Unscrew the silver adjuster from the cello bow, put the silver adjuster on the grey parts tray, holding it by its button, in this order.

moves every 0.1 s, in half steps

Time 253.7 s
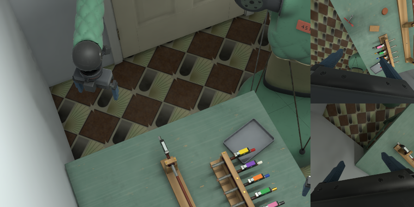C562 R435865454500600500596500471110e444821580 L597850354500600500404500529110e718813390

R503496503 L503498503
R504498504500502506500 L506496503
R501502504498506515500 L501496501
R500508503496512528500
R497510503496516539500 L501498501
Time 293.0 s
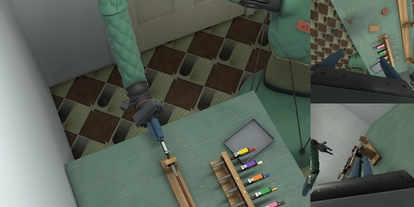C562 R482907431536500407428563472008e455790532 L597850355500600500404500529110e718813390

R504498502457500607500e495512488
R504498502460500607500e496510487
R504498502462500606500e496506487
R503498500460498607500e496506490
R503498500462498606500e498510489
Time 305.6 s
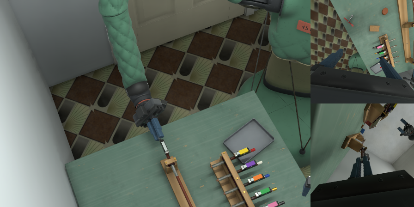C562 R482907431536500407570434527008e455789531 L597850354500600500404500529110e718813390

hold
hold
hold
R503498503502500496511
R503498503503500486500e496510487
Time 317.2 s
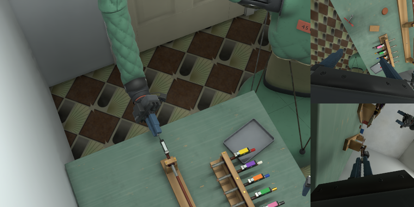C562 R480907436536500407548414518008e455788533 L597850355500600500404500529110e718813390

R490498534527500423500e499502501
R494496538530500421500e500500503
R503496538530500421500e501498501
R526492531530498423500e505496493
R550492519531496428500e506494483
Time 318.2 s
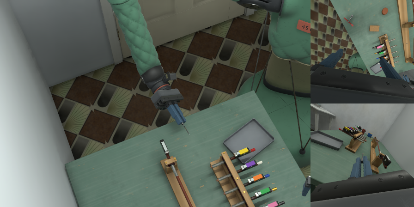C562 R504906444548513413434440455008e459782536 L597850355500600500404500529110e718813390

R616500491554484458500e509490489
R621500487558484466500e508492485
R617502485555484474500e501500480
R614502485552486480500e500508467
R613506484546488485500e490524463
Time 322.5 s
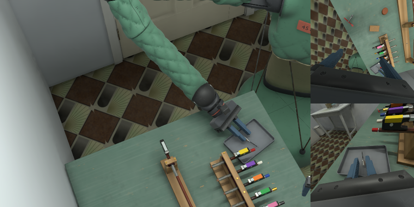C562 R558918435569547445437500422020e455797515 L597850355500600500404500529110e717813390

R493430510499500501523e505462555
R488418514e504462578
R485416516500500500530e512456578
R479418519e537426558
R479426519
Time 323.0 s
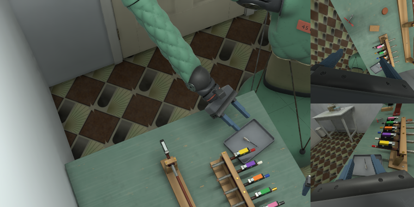C562 R553897439569547444437500422050e458784537 L597850355500600500404500529110e718813390

R485440516
R491458511e542442507 L504498499
R494478505e517480501
Re505496490
hold
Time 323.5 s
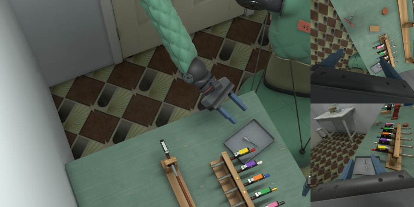C562 R550890441569547445437500422050e467770543 L597850355500600500404500529110e717813389

hold
hold
R504496502
hold
L503498503
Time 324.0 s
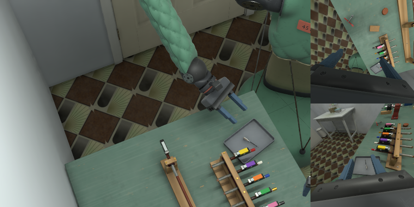C562 R550890441569547445437500422050e467770543 L597850354500600500404500529110e718813389

hold
hold
hold
hold
hold
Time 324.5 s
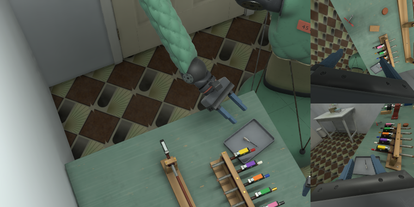C562 R550890441569547445437500422050e467770543 L597850355500600500404500529110e718813389

hold
hold
hold
hold
hold
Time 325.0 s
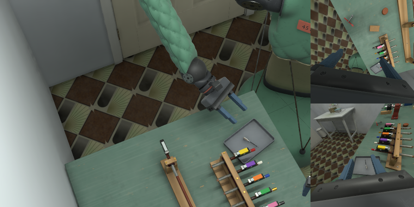C562 R550890441569547445437500422050e467770543 L597850355500600500404500529110e718813389

done
